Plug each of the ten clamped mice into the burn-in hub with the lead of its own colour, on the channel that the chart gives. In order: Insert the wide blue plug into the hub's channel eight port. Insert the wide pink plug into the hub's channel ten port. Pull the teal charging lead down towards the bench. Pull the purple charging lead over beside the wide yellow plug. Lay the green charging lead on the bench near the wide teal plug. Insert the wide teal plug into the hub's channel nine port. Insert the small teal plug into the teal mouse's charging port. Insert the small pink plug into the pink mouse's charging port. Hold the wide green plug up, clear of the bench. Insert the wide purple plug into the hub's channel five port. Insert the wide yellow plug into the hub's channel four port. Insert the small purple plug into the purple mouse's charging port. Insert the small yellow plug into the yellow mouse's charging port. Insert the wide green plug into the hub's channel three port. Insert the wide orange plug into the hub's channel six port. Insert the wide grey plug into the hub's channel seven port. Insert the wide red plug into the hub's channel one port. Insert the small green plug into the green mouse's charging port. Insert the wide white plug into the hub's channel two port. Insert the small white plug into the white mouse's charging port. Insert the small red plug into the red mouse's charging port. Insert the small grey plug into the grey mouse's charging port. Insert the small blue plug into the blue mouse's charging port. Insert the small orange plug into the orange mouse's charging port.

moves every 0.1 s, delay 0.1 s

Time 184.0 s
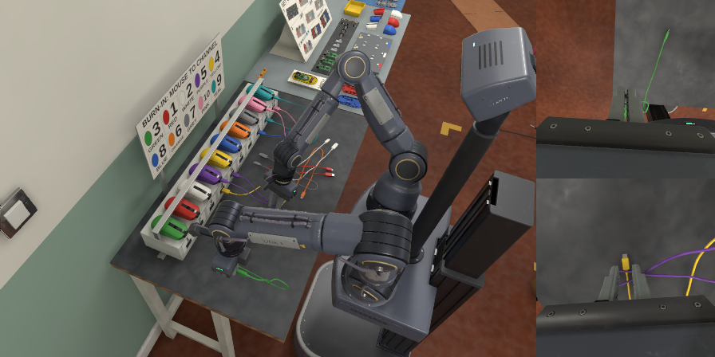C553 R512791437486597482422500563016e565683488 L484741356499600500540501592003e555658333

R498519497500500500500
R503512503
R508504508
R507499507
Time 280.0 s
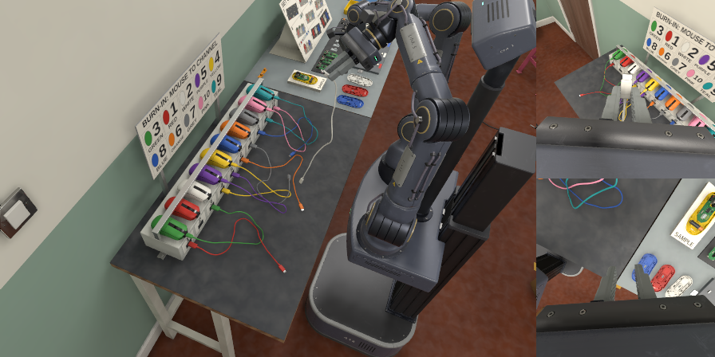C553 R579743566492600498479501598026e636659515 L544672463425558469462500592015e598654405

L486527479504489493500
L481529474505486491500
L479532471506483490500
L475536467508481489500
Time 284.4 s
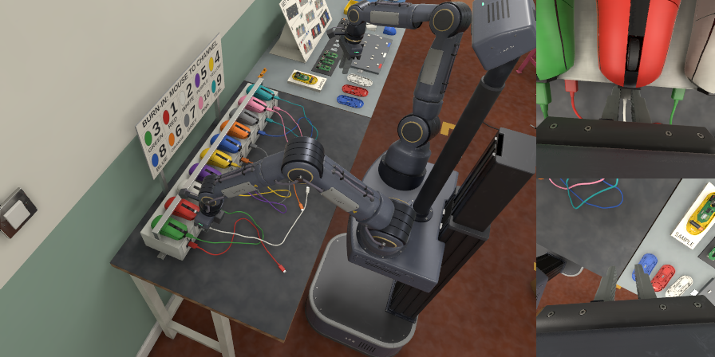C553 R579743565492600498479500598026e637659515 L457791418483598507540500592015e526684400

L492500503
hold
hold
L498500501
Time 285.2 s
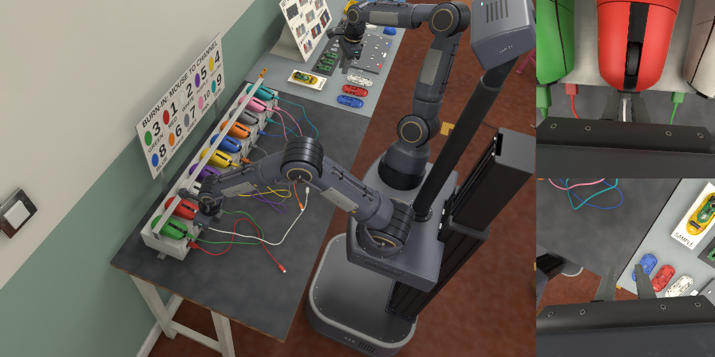C553 R578743565492600498479501598026e636659515 L456791418482598508540500592015e526684400

hold
hold
L502500499500500500511
hold
hold
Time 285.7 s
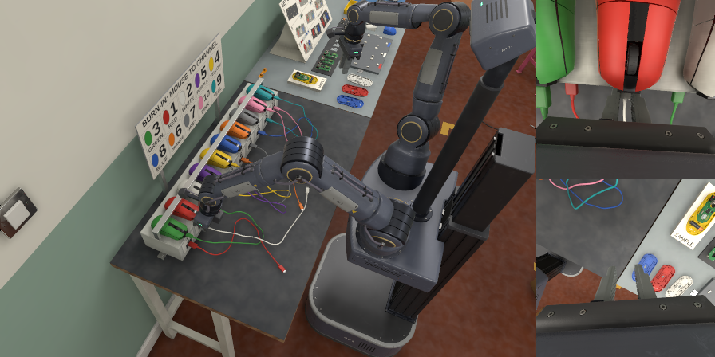C553 R578743565492600498479500598026e637659515 L456791418481598508540500592016e526684400

hold
L501496499
L504486498e506493501
L508474496e514484498
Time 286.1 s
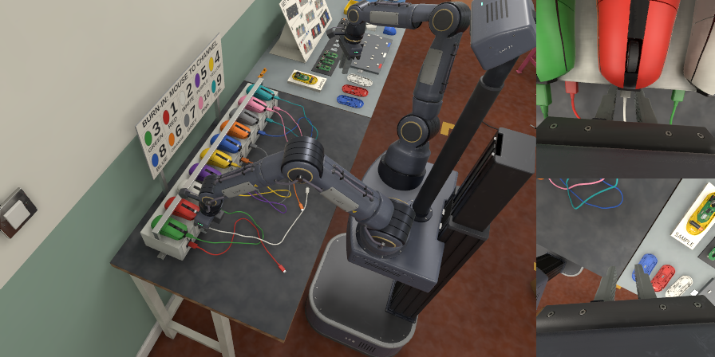C553 R578743565492600498479500598026e637659515 L456790418482598508540500592026e526683400

L513460495e521477493
L519452496500502500496e528472488
L530454502500508500500e533470486
L541465510500515500500
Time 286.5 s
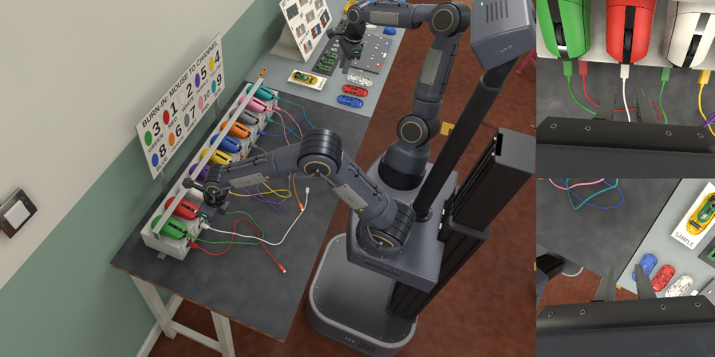C553 R578743565492600498479501598026e637659515 L463774417482598508542500591026e535674397

L549481519500521500500
L554493525500525500500
L556499528501527500500
L556500528501527499500
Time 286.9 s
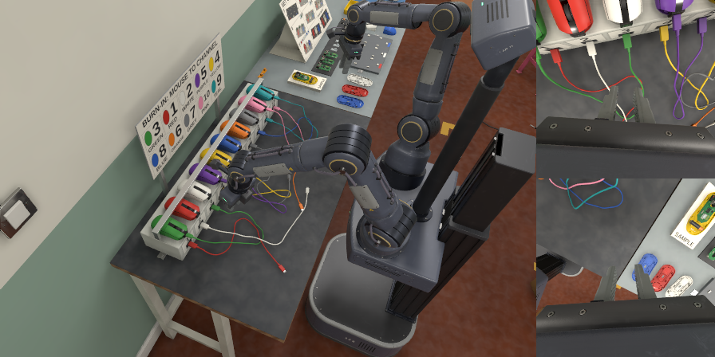C553 R578743565492600498479501598026e637659515 L482767426484598513567501574022e548664391

L554499527500527500500
L556499528500527500500
L557499528501527500500
L555500527501526499500
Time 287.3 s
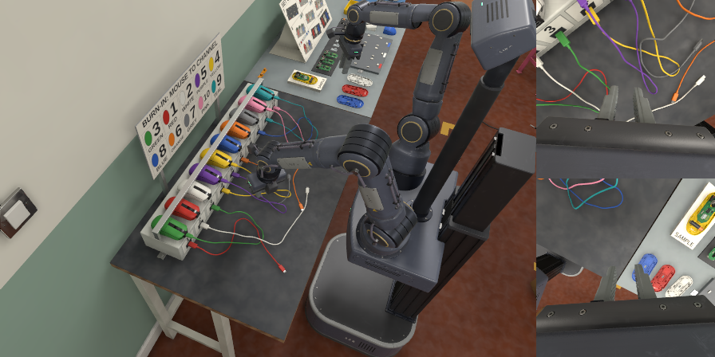C553 R578743565492600498479501598026e637659515 L505767438490598519590501544022e556660387

L555500528501527499500
L553500527501526500500
L553503526501525500500
L548508523501522499500
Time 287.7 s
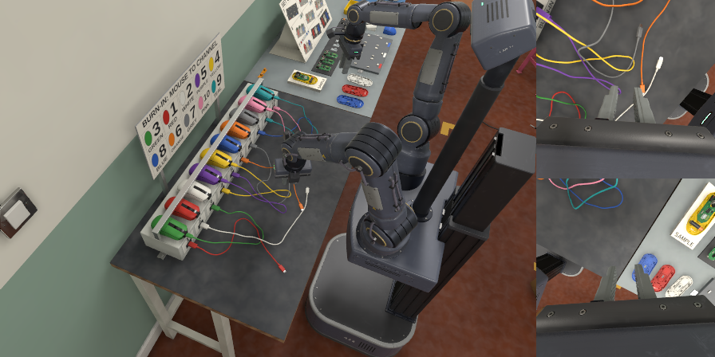C553 R578743565492600498479501598026e637659515 L526767449498598522600501508022e560659386

L539518519500517499500
L527526513500510500500
L517530507501505500500
L510528503
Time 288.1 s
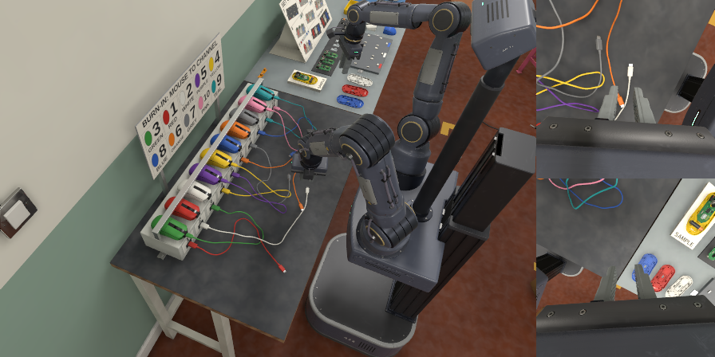C553 R578743565492600498479501598026e637659515 L541776457503598522599500487022e558660394

L507524501
L505519501
L503510500
hold
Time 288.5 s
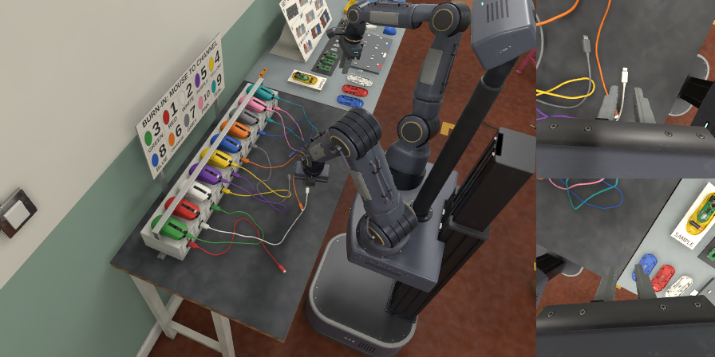C553 R578743565492600498479500598026e637659515 L543785458503597522599500486022e553662402

hold
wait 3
L500499500
hold
hold
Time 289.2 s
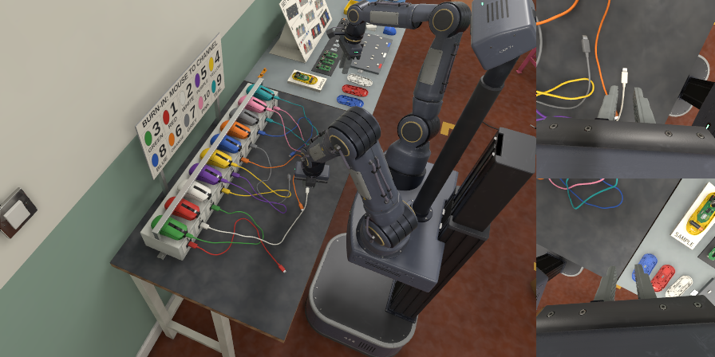C553 R579743565492600498479501598026e637659515 L543785458503597523599500486022e553663403

L500508501498499500500
L500517502497498500500
L500524503497498500500
L500526504498499501500
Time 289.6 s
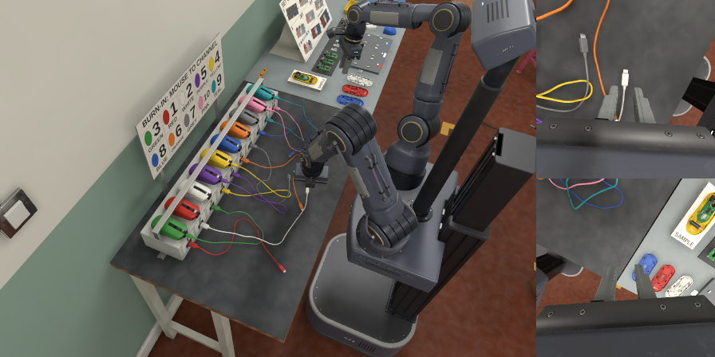C553 R579743565492600498479501598026e637659515 L543790459503598520599499488022e551664407

L501523504
L501518502499500500500
L501510500
hold
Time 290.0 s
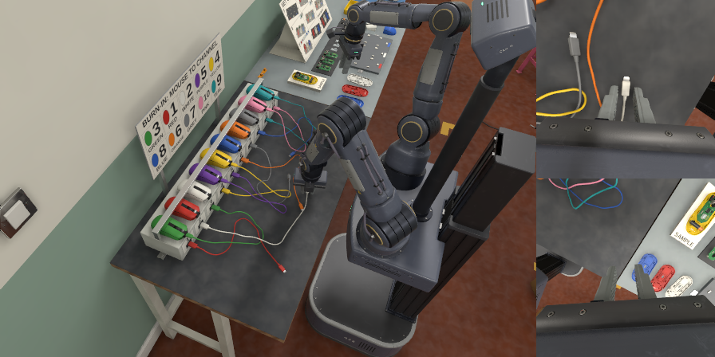C553 R579743566492600498479500598026e637659515 L543799460503598518599499488022e548669418

hold
L500499499500500500478
hold
hold
hold
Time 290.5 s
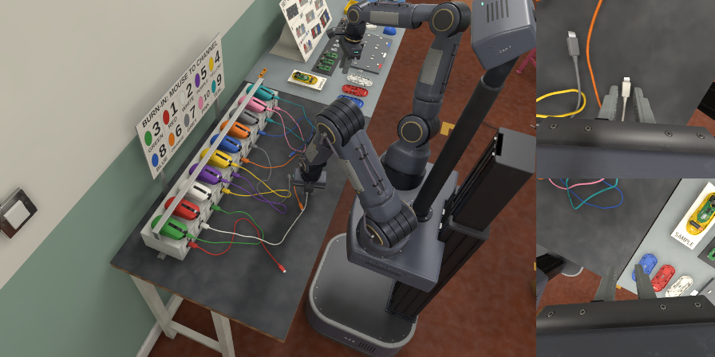C553 R579743565492600498479501598026e637659515 L543799460503598518599499488022e548670419

hold
hold
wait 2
L501488496
L500474494
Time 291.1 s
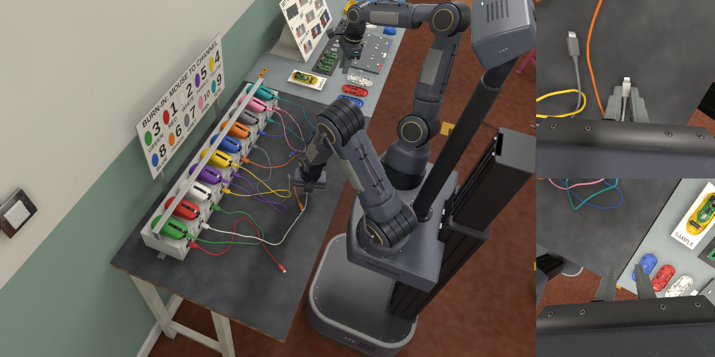C553 R579743565492600498479501598026e637659515 L543799460503598518599499488011e548670418

L496457492
L491447490500499500500e523477452
L485442488500497500500
L479443485500493500500
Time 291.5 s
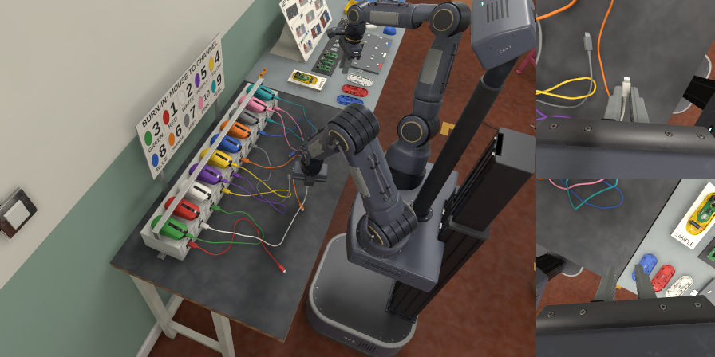C553 R579743565492600498479501598026e637659515 L541784458502598518599500489011e554662404

L465458478501483500500
L453478471501472500500
L446492467501465500500
L444497466501462500500
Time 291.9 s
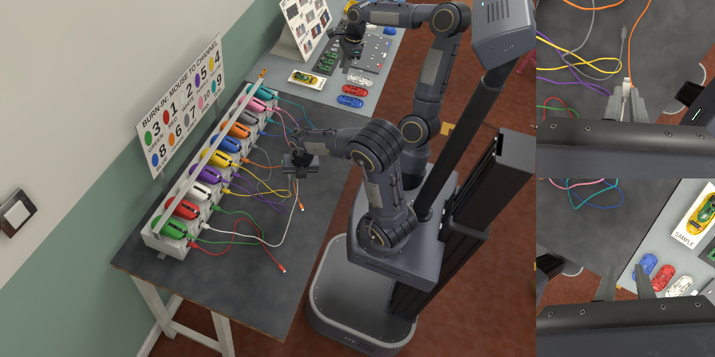C553 R579743565492600498479501598026e637659515 L528767449498598519599499511011e561658388

L443499468501462501500
L441500471500463501500
L440500478500466501500
L437500484500467501500
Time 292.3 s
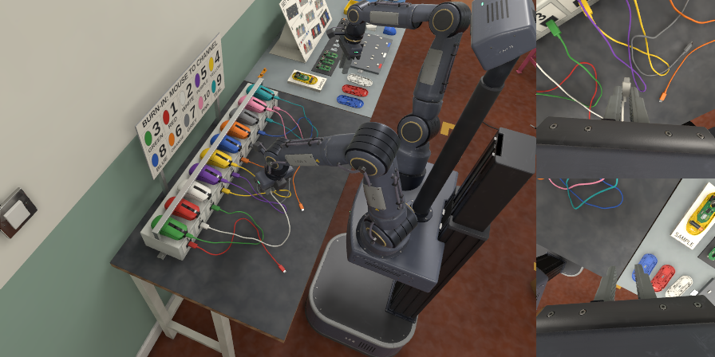C553 R578743565492600498479500598026e637659515 L505766436489598517580499560011e559659388

L436501492500470502500
L441505499500475502500
L451513504500482501500
L463521505501489501500
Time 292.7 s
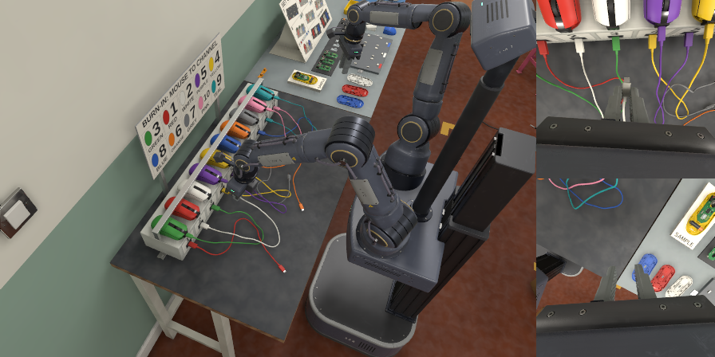C553 R578743565492600498479500598026e637659515 L479767432482598510548500588011e548665398

L477523505
L486519504
L494511503
L499504501500500500500
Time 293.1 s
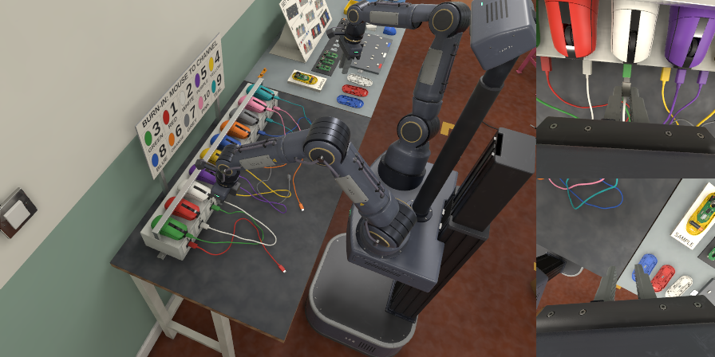C553 R578743565492600498479500598026e637659515 L468775434480598509539499592011e538672404

hold
hold
L498499501
L495499504
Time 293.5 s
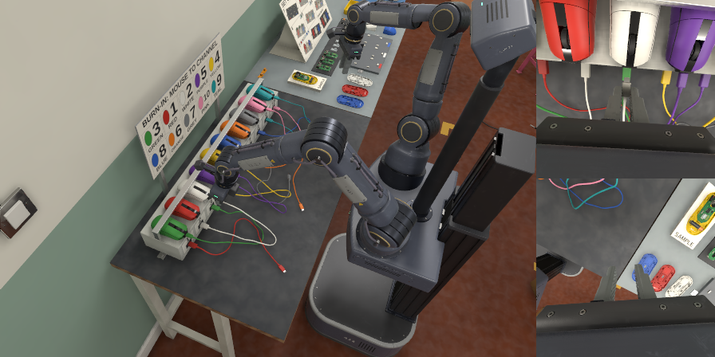C553 R579743565492600498479500598026e637659515 L467777434480598509539499592011e538673405

L494499504
L495499503
L495499501500500500500
L496500501
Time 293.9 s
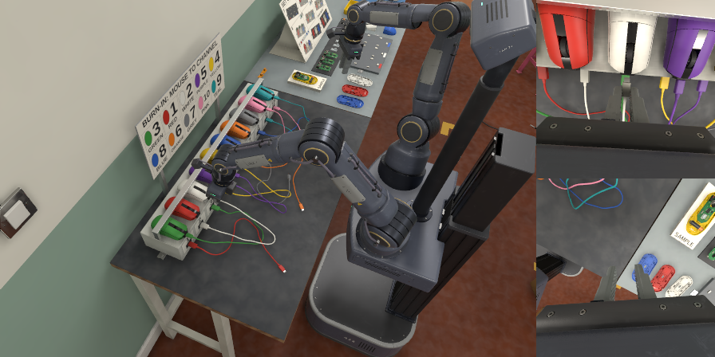C553 R578743565492600498479501598026e637659515 L465776436480598509539499592011e536674406

L496499502
L495499502
L494499503
L493499503
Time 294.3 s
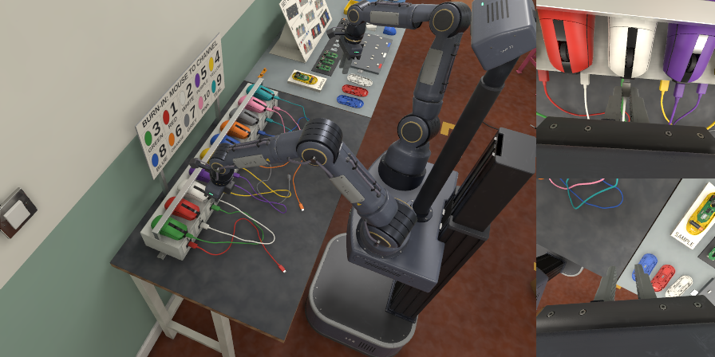C553 R579743565492600498479500598026e637659515 L464777436482598508539499592011e535676407

L493499503
L492499503
hold
hold
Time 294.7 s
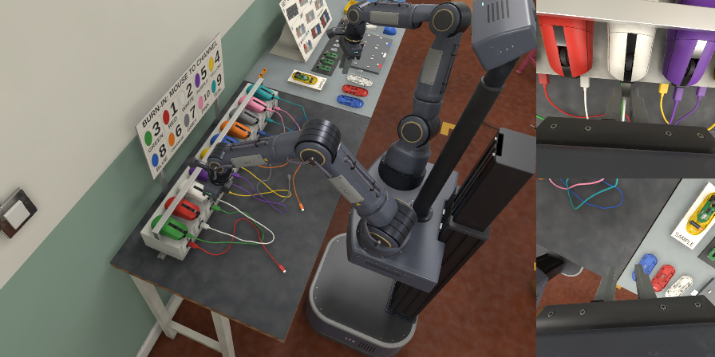C553 R579743565492600498479500598026e637659515 L463777437482598508539499592011e534676407

L499499500
L503499498
hold
L504499498
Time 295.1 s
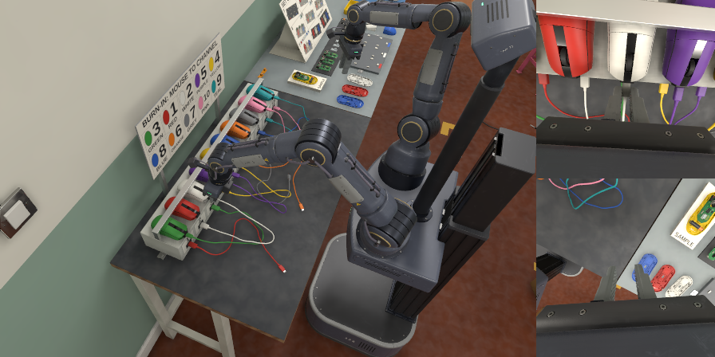C553 R578743565492600498479501598026e637659515 L463777437481598509539499592011e535676407

hold
hold
L501499499500500500500
hold
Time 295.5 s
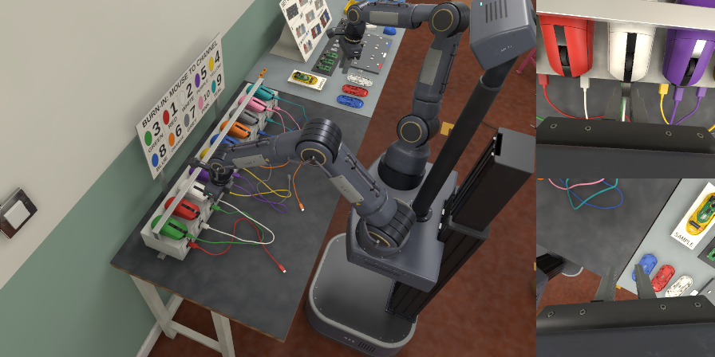C553 R578743565492600498479501598026e637659515 L463777437480598509539500592011e535675407

hold
hold
L501499499
hold
hold
hold
L501499499500500500511
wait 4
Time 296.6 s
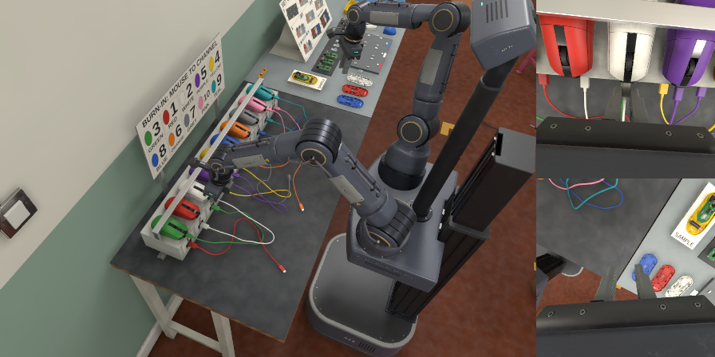C553 R578743565492600498479501598026e637659515 L463777437480598509539500592011e535675407

hold
hold
L505494498
L512486494500501499500
L521475491500507499500
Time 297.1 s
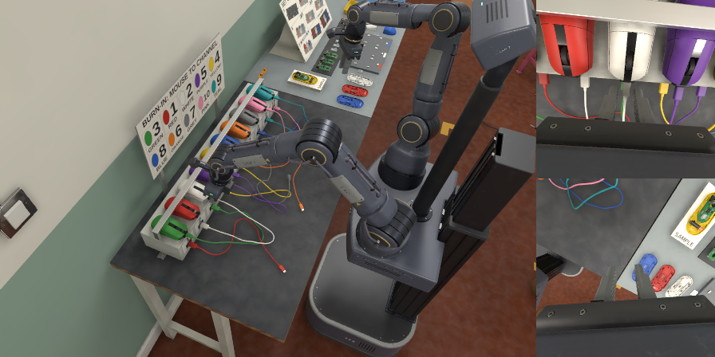C553 R578743565492600498479501598026e637659515 L463776436480598509539500592022e536675406

L528469489500516500500
L529471490500526500500
L525481492500533500500
L521488494500538500500
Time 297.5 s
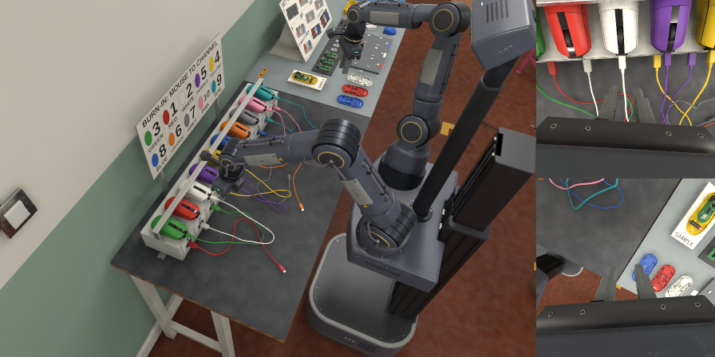C553 R579743565492600498479501598026e637659515 L473765433483598513557499582022e544667397

L519491495500539499500
L519491495500539499500
L519491495500539500500
L519491496500538500500
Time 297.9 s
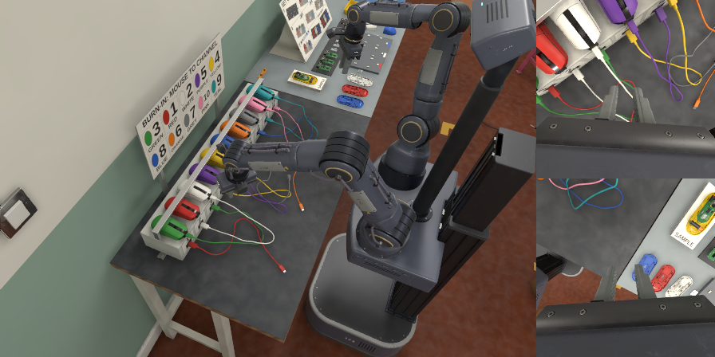C553 R578743565492600498479501598026e637659515 L481761431492598520591499540022e546666387

L519491496501538500500
L518491496501538500500
L517492496500535500500
L514493497500529500500
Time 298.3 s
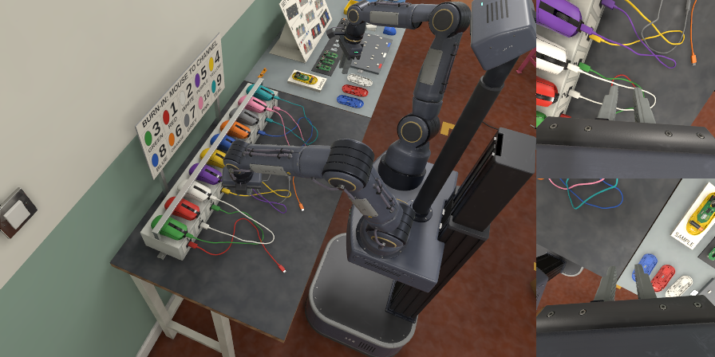C553 R578743565492600498479501598026e637659515 L489758430503598522599499488022e547665381

L511495497500521500500
L507497497500512500500
hold
hold
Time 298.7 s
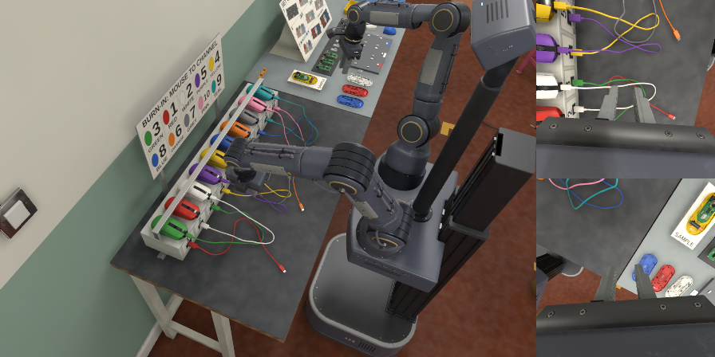C553 R578743565492600498479500598026e637659515 L493756429510598520590500457022e548665379

hold
B500505500
B500517499
B500533499
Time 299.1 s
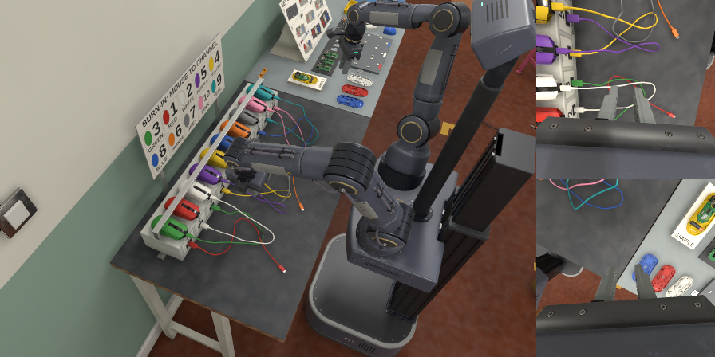C553 R578744565492600497479501598026e636659514 L493755428510598519590499457022e548665379

B500547499
L499500496 B500554499
B500556498
B500550498
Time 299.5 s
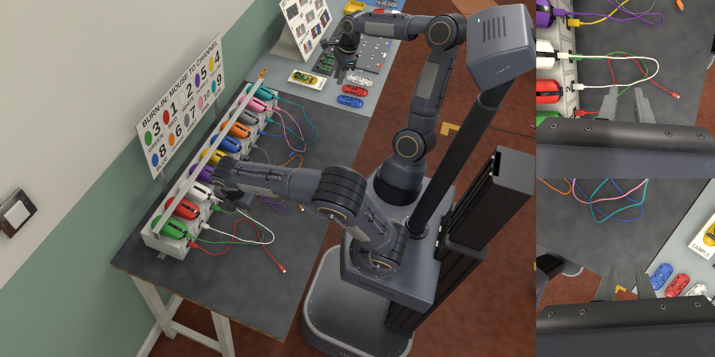C553 R570743546492600498479500598026e630659499 L485756410510598520590499457022e540665363

B500539499
B500523500
hold
hold
